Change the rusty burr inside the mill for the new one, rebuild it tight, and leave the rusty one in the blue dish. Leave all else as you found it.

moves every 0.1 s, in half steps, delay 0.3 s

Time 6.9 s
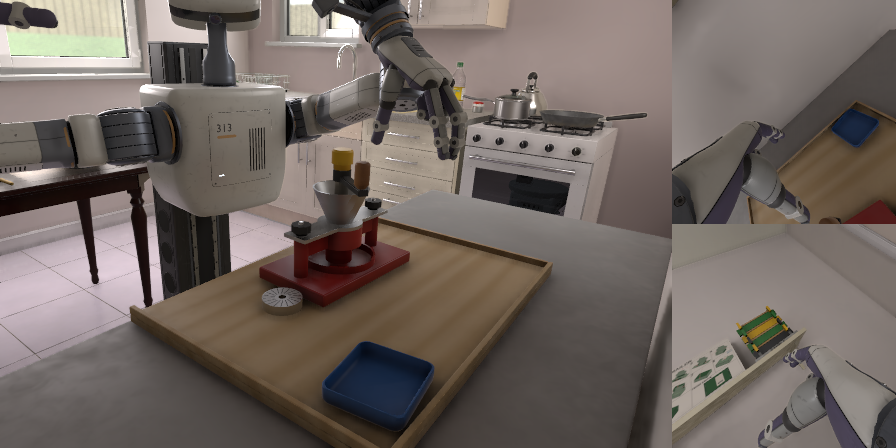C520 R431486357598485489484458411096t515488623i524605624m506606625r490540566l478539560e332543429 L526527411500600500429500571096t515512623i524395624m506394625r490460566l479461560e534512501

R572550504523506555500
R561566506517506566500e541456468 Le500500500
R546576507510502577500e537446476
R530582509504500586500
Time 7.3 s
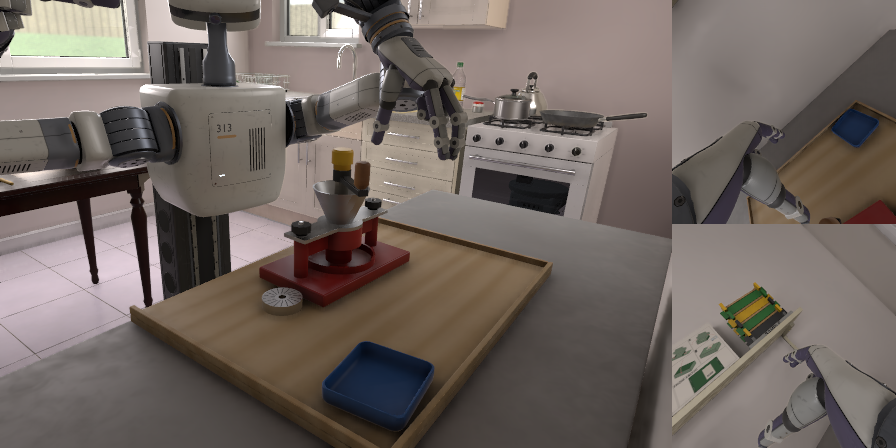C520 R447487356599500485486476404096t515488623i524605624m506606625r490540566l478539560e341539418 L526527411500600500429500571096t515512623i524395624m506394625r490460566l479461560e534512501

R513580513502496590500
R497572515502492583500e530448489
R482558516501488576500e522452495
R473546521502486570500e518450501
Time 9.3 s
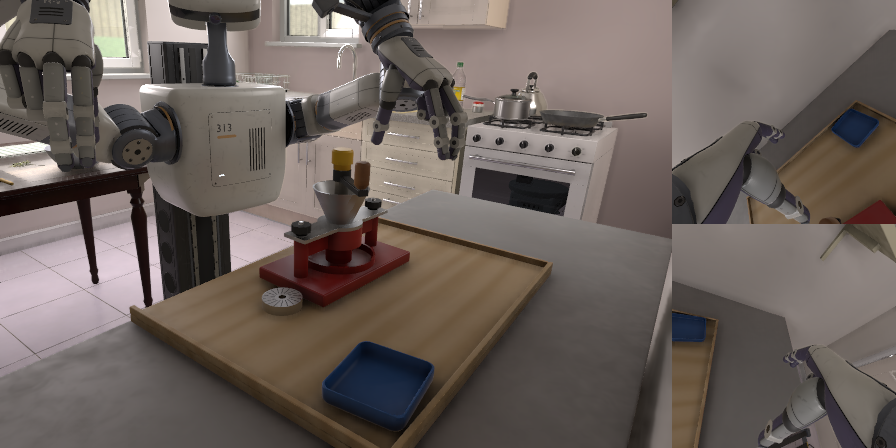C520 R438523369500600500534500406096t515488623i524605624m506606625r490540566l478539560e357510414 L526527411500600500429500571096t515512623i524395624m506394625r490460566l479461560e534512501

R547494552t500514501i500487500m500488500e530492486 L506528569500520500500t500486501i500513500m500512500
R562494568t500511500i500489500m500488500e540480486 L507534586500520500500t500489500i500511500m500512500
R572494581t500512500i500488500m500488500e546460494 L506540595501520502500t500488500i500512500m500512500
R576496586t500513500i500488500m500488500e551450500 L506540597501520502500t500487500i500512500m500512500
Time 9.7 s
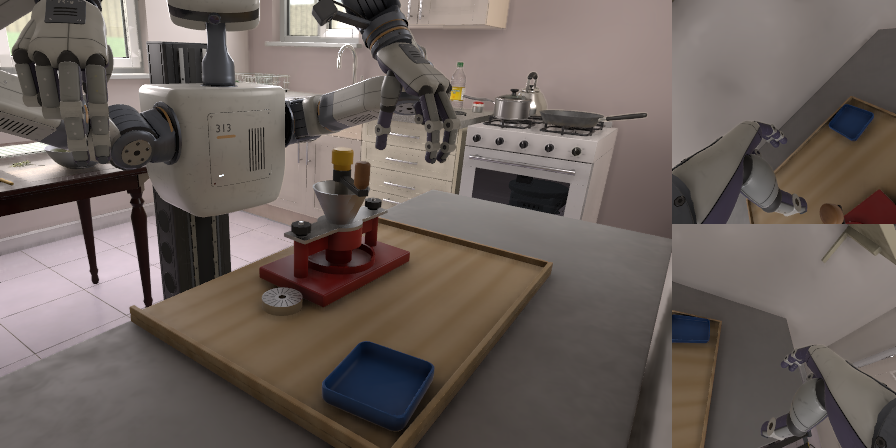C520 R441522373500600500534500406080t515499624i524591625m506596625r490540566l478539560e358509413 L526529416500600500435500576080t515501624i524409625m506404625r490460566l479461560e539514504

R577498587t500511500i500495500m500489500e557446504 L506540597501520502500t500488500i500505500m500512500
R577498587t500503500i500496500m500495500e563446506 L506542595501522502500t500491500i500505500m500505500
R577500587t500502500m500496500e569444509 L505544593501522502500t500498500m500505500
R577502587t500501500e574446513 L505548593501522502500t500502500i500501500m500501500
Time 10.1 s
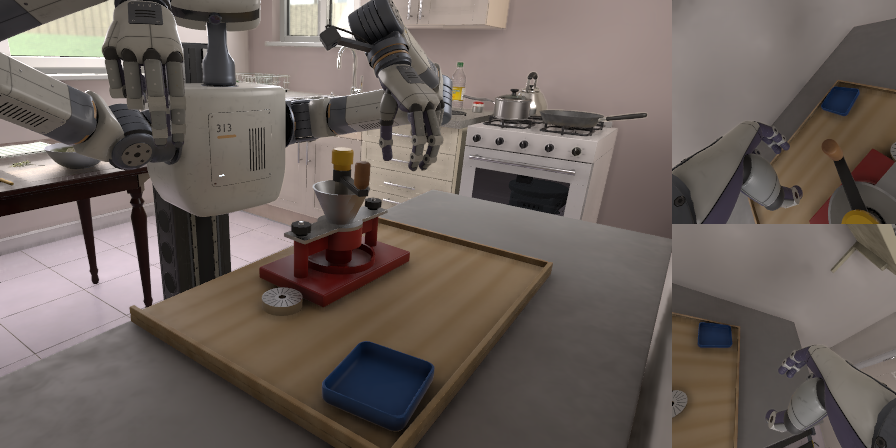C520 R455521389500600499534499406052t515513624i524578625m506582625r490540566l478539560e366503412 L527537435500600500445500584052t515487624i524422625m506419625r490460566l479461560e552522519

R577504587t501510499i500495499m500495499r500500498l501500498e576448516 L505548590503520500500t500496499i500503499m500505499r500500499l500500499
R577504587500502500500t500504500i500498500m500498500r501500500l501500500e582450519 L507552589503520500500t500498500i500501500m500502500r500501500
R576506586t500499500i500501500m500501500r500500501e585452524 L504556586501520502500t500492499i500504500m500504499r500500499
R576506586t499496500m500502500r500500501l500500501e586456528 L505562583500520500500t500501500i500499500m501500500r500500501
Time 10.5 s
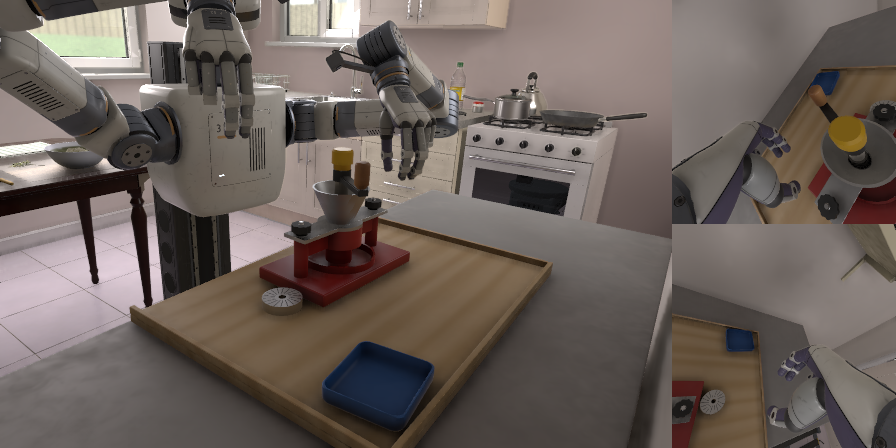C520 R470521406500600499533499406044t515517624i524575625m506576625r490540566l478539560e379492414 L528546453500600500458500591043t515483624i524425625m506424625r490460566l479461560e561531536

R577510587e589460534 L504568579500522500500t500501500i500499500m500499500
R576512586t500499500e590466536 L503572572500522500500
R574516584e592472539 L503580562501520502500
R573520580e589478542 L504586553501520502500
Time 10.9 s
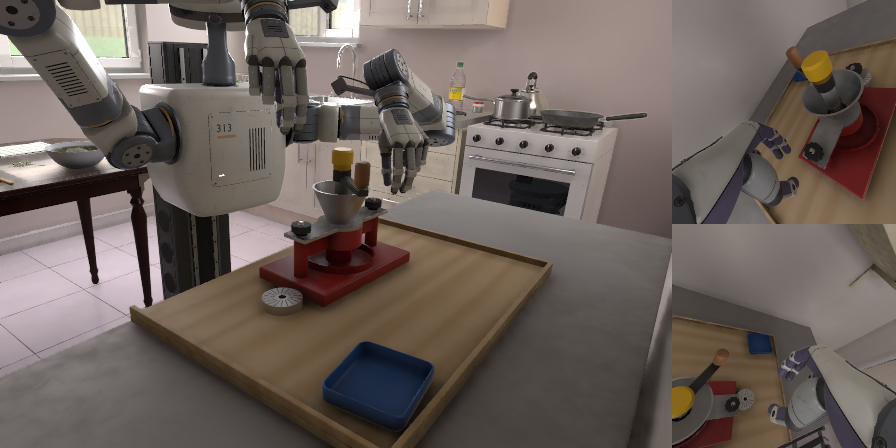C520 R485523423500600499533499405042t515518624i524575625m506576625r490540566l479539560e396482418 L529557470500600500471500596036t515478624i524427625m506428625r490460566l479461559e565540555

R561528567502500499500 L504590538501520502500
R544534549 L501588524500520500500
R523540525 L500570510500512500500
R508544507 L498548501
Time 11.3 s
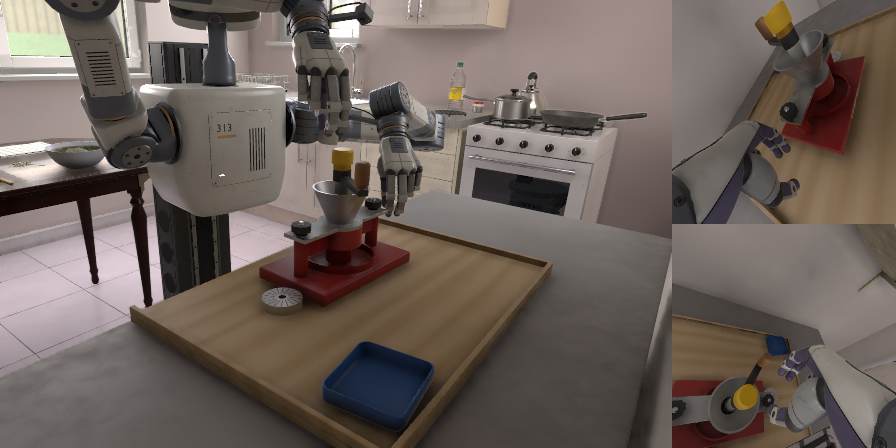C520 R500526440500600499533499405043t515518624i524576625m506576625r490540566l479539560e414476426 L530573482500600500485500599039t515480624i524426625m506426625r490460566l479461559e563548575

R499542498 L499530498
R499532498 L499518498
R500516500 L500508500500500500500
hold
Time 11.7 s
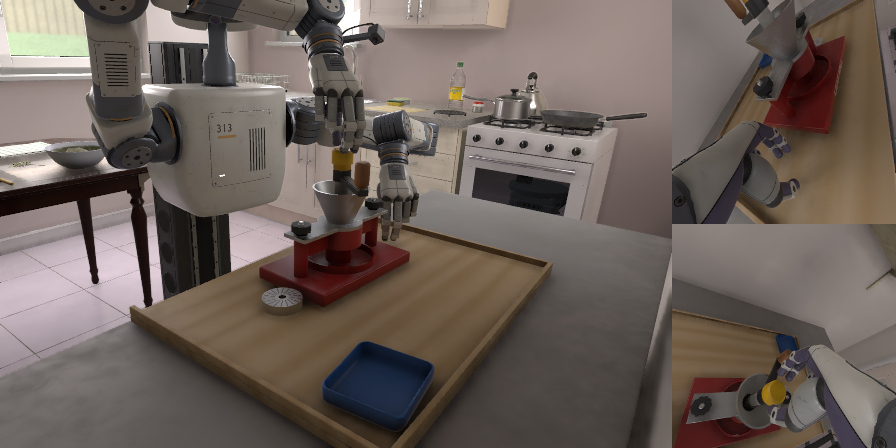C520 R504534445500600500532500405043t515518624i524576625m506576625r490540566l479539560e423477429 L530586484500600500493500600039t515480624i524426625m506426625r490460566l479461559e561553583

hold
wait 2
Rt500511500i500489500m500489500 L500506500
R503502500501500502500t501511498i500495499m500496499r500500499l500500499 L500508500i500501500
Rt500504500i500497500m500497500r499500500l501500500 Lt500501501
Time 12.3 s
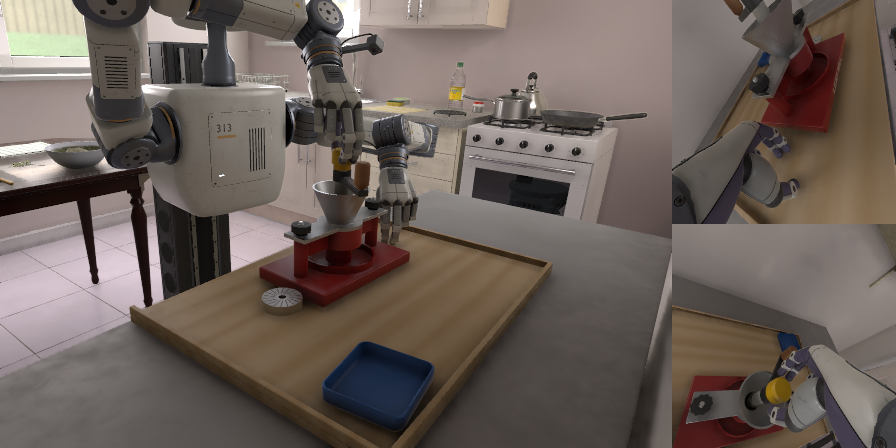C520 R504537444500600500532500405043t515518624i524576625m506576625r490540566l479539560e423478427 L530587484500600500493500600039t515480624i524426625m506426625r490460566l479461559e560554584

Rt500502500i500498500m500499500
Rt502519495i499489498m500490497r500500499l500500499 Li500500501
R502500499500494500500t504536486i498481494m500482493r501500497l500500497
R500500500500454500500t505543480i497477492m499479491e468512472 L501510502
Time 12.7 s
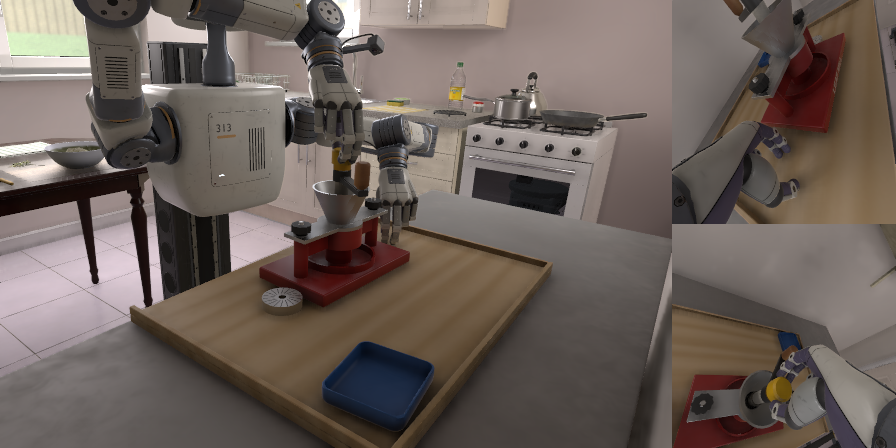C520 R504537445500600500532500405032t515523624i524571625m506571625r490540566l479539559e424478427 L530587484500600500493500600039t515480624i524426625m506426625r490460566l479461559e560554584

R502498499500410500500m499481492r500500497l501501497 L501510502i500499500
R502498499500384500500t505535485i497481494m499483493r500500497l501501497
R502498499500380500500t504529489i498484495m500486495e431578419 Lt500502500
R502498499500380500500t504533487i498482494m500485494r500500497l500500498
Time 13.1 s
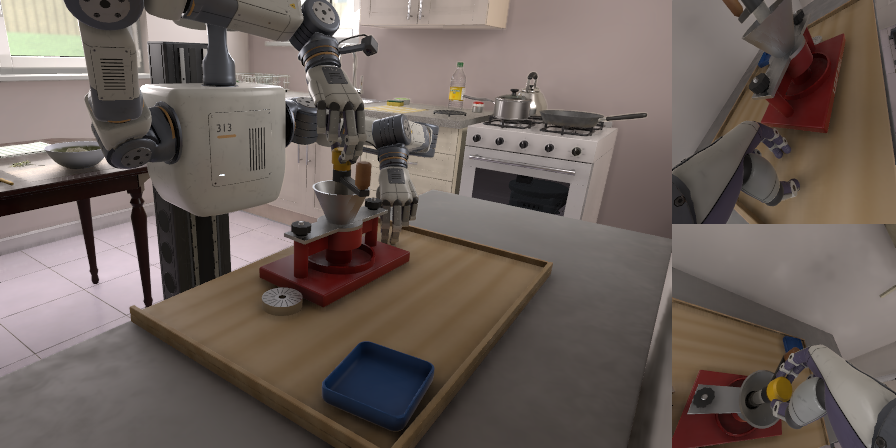C520 R504538445499600500550500413026t514527624i524568625m506568624r490540563l479539557e422479426 L530587484500600500493500600038t515480625i524427626m506426625r490460566l479461559e560554583

R502498499500386500500t504536485i498480494m500484494r500500497l500500498e469600432
R502498499502424499500t504534486i498481494l500500498 Li500499500
R502498499502466499500t504529489i498484495m501487495r500501497l500501498 Li500498500
R501498502500492500500t503527491i497485496m501489496
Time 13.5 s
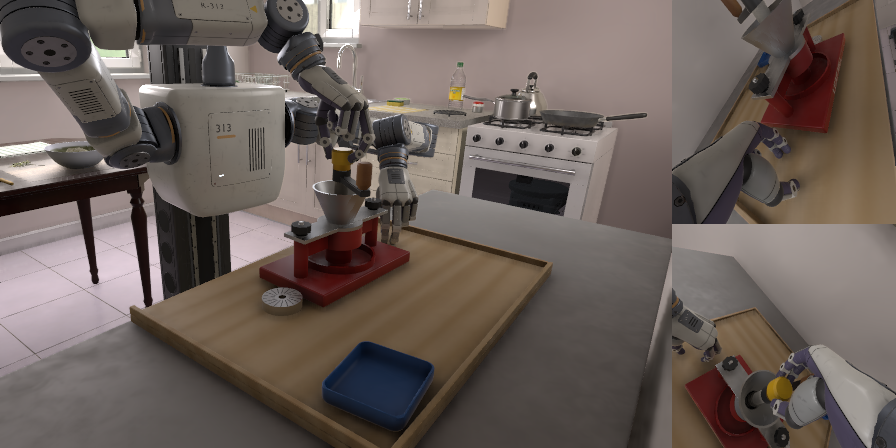C520 R504538445499600499597500476026t515527624i524568625m505567624r491540560l479540554e409493410 L530587484500600500493500600039t515480625i524427625m506426625r490460566l479461559e560554583

Rt502525491i497486496l500501499
Rt502521494i498488497m500491497r499501499l500501499
Rt502520494
Ri498488497r499502499
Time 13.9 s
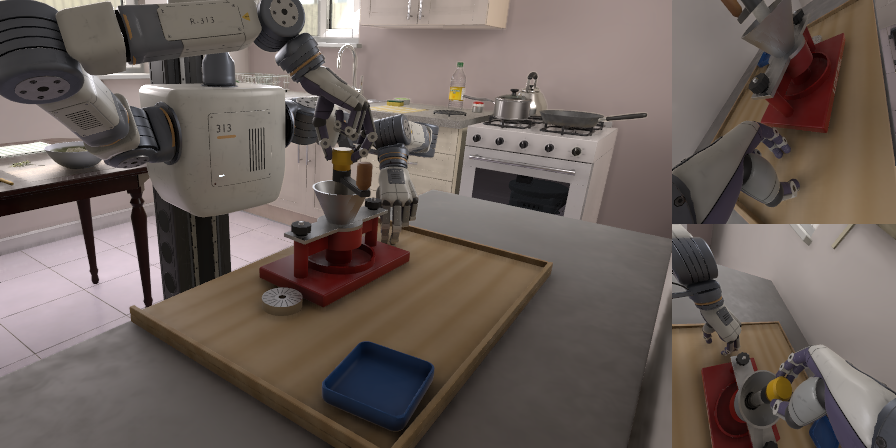C520 R504538444501600500600499500026t515526624i524568625m506567625r490541556l478541551e407503404 L530587484500600500493500600039t515480624i524427625m506426625r490460566l479461559e560554583

Rt502522493 Li500498500
Rt503530489i498484495m500487495
R501498502500496500500t502518495i499491497m500492497 Lt500502500
R501498502500488500500t500501500i500499500m500499500r500499500
R501496502500494500500t500498500i500502500m500502500 Lm501500501
R501498502500514503500t500496500i500504500m500504500 Li500498501
R503498500500530503500t500494500i500506500m500506500r500499502l500499501
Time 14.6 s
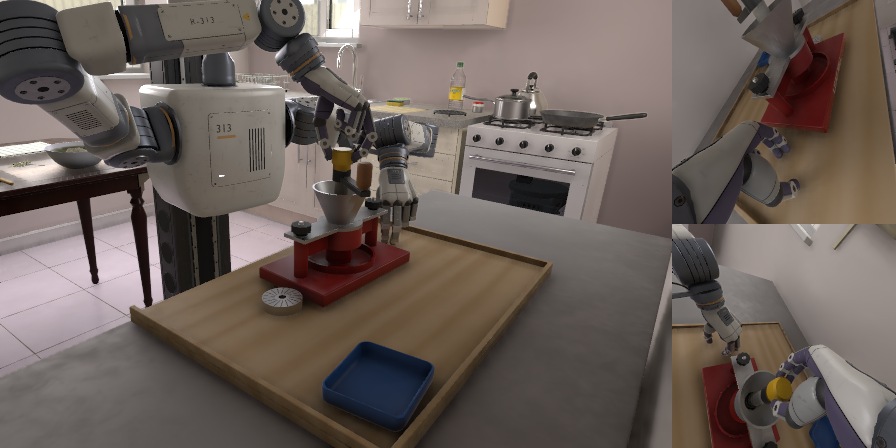C520 R504538444501600500600499502027t514526624i524568625m506567625r490543556l478542551e408503404 L530587484500600500493500600039t515480624i524426625m506426625r490460566l479461559e561554583

R504498499500534500500t501495500i499506500m500506500r500499506l500498504
R508496497500530500500t501497500i499502500m500503500r500499505l500499503 Lm500499500
R509498495500528500500l501499505 Li500499500
R511498488500524500500i500499500r500500502
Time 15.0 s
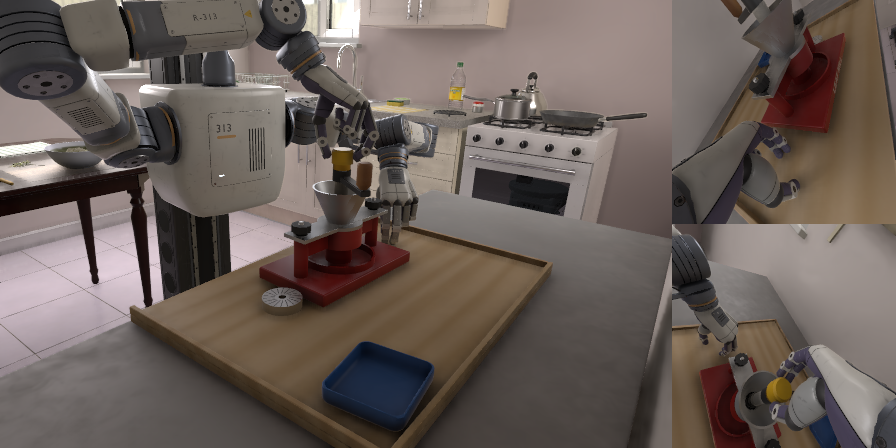C520 R504537445500600500600500492037t514521624i524573625m506573625r490541557l478541551e408501405 L530587484500600500493500600040t515481624i524425626m506426625r490460566l479461559e560554584

R513498472r500500502l500500503 Li501499500
R522500460t500502500r500500502l500500502
R540502463t499505500r500500502l500500502
R553502483t500508500r500500502
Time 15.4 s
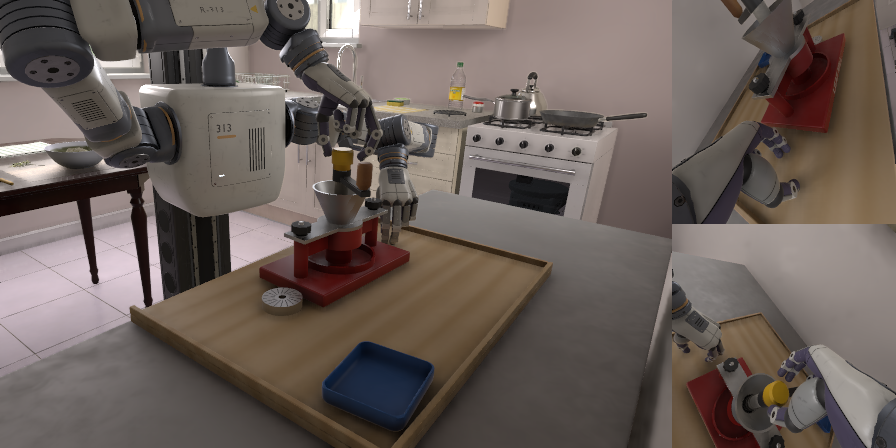C520 R505536443500600500597500474043t515517624i524574625m506575625r490540562l479540557e410498407 L530587484500600500493500600040t515480624i524425625m506426625r490460566l479461559e560554584

R554500513t502509500r500500502 Li500500501
R540500537t505508500r500500502e542482520 Lm500499501
R514502550t507504500l501499501 Lt500500501
R486502550t507499500 Li500499500
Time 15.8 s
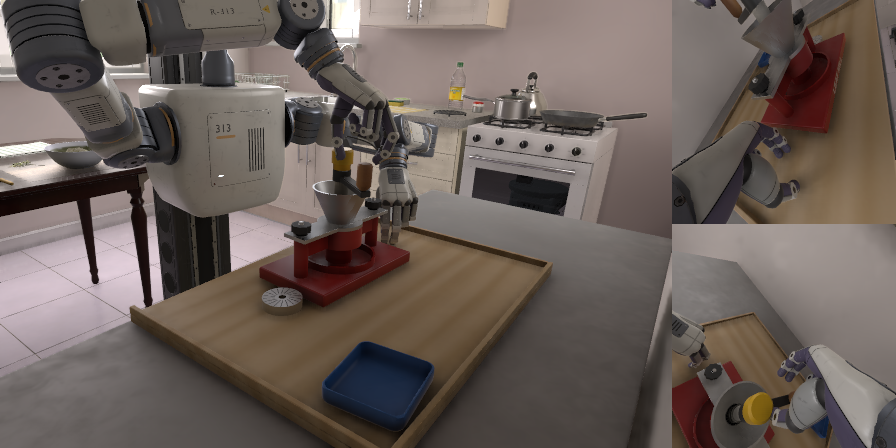C520 R512536438500600500596500474042t510517624i524574625m506575625r490540564l478540559e414499407 L530587484500600500493500600040t515481624i524426625m506426625r490460566l479461559e560554584

R462502535t505495501
R449502513t502493501
R450502486t499491501 Lt500501500m500501500
R465500466t496491501 Li500501500
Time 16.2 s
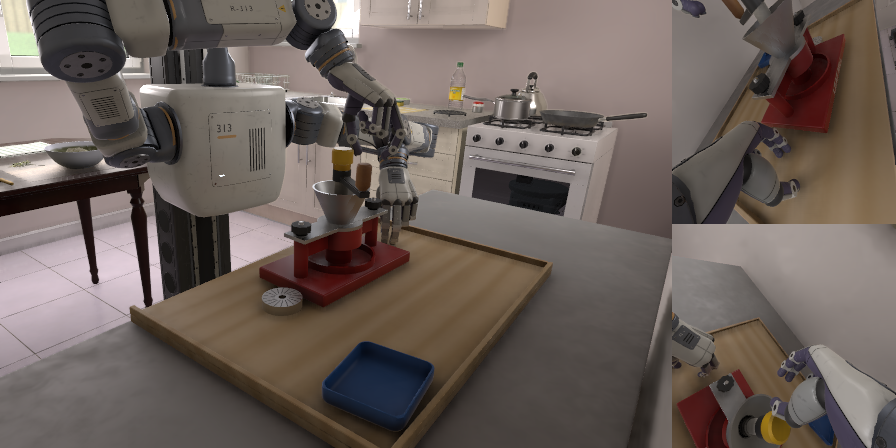C520 R514536447500600500597500474032t517528623i524574625m506575625r490540566l479539560e419496410 L530587484500600499493501600040t515480625i524425626m506425626r490460566l479461559e560554584

R489500450t493493500
R514502450t493498500
R540502463t494502500e521502501 Lm500502500
R553502486t496505500
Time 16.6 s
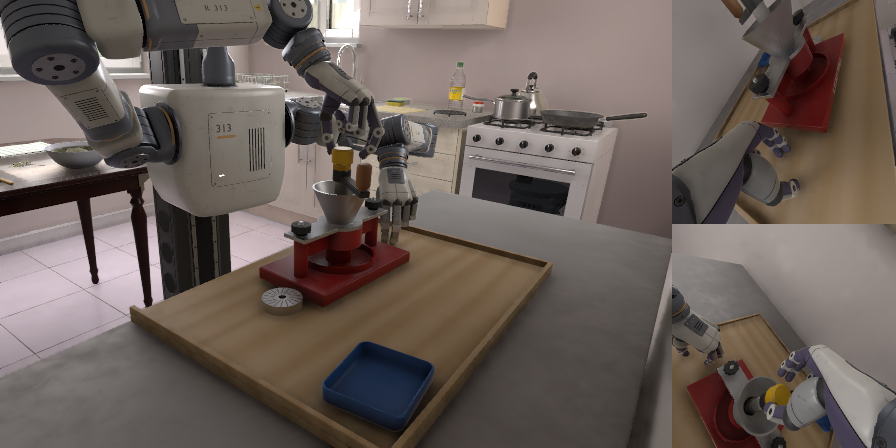C520 R506536444500600500596500473043t520516625i524574625m506575625r490540566l479539560e411497408 L530587484500600500493500600040t515480625i524426626m506425626r490460566l479461559e560554584

R554500513t499507500
R539500536t503508500
R514500550t507506500 Lm500501500
R487502551t509501500 Lt500499500i499499500
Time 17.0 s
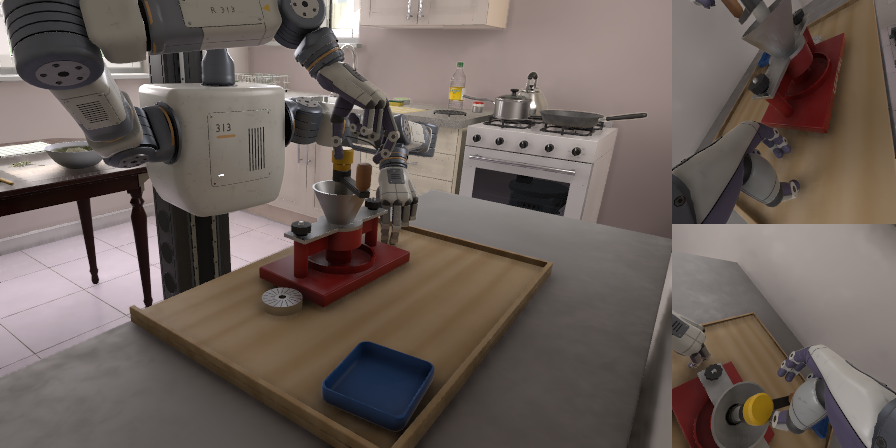C520 R512536438500600500596500474046t509514624i524574625m506575625r490540566l479539560e414498407 L530587484500600500493500600040t515481625i524427626m506426625r490460566l479461559e560554584

R460502539t508496501 Lm499500499
R447502514t506492501 Li499499499
R446502487t501489501e450502489
R464502465t498490501 Lt500501500m500499501
